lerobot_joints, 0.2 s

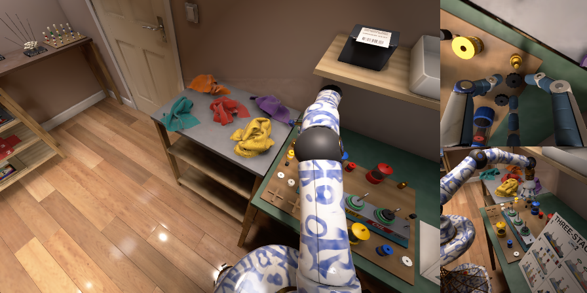R joints -33 62 -40 56 35 72 5, 658 159 43, 3 -3 -100, 100 -9 3, 45, tips 0 -30 146, 27 15 146, -26 15 146. Torso joints 464. Base. Camera 4 192 683, 53 34 -78, 54 -84 0
{"j1.pos": -32.8, "j2.pos": 61.8, "j3.pos": -40.0, "j4.pos": 55.5, "j5.pos": 34.6, "j6.pos": 71.8, "j7.pos": 5.1, "grip.pos": 31, "thumb_x.pos": 0.0, "thumb_y.pos": -30.4, "thumb_z.pos": 146.3, "index_x.pos": 26.6, "index_y.pos": 15.4, "index_z.pos": 146.3, "middle_x.pos": -25.8, "middle_y.pos": 14.7, "middle_z.pos": 146.5, "t1.pos": 464.3, "forward.pos": 0.0, "left.pos": 0.0, "turn_left.pos": 0.0}

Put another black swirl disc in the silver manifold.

{"j1.pos": -31.1, "j2.pos": 63.6, "j3.pos": -38.5, "j4.pos": 54.1, "j5.pos": 35.6, "j6.pos": 71.8, "j7.pos": 4.5, "grip.pos": 31, "thumb_x.pos": 0.0, "thumb_y.pos": -30.4, "thumb_z.pos": 146.3, "index_x.pos": 26.6, "index_y.pos": 15.5, "index_z.pos": 146.3, "middle_x.pos": -26.0, "middle_y.pos": 15.0, "middle_z.pos": 146.4, "t1.pos": 464.4, "forward.pos": 0.0, "left.pos": 0.0, "turn_left.pos": 0.0}
